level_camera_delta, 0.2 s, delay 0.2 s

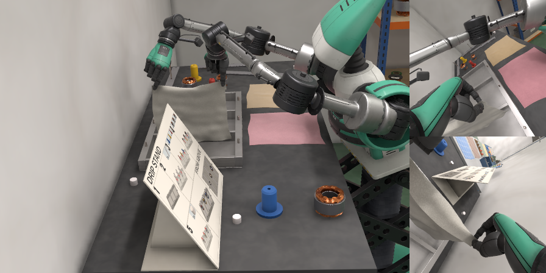R -211 603 1550, -43 90 0, -5 -2 -100, 0, tips 15 41 124, 16 56 125, 6 45 63, -10 42 56, -22 41 52. L 16 602 1537, -1 100 0, -1 0 -100, 0, tips 16 -40 123, 16 -55 124, 6 -45 63, -10 -43 56, -22 -42 51. Base. Camera 845, -3 46 89, 100 7 0

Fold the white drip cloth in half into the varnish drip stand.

R501503508t500505498i501493498m500500500r500500499l500500500 L501504507500500500500t501488496i502512496m500500500r500500500l501501500
